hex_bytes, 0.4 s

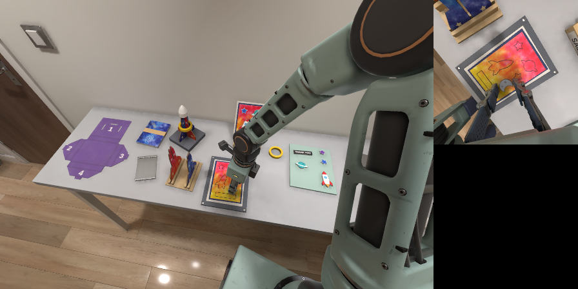R 68 659 326, -6 100 3, 49 0 87, 40. Base. Camera 693, 0 79 61, 100 0 0

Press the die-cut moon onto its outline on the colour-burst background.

8557FD78D800800800B4F800800800
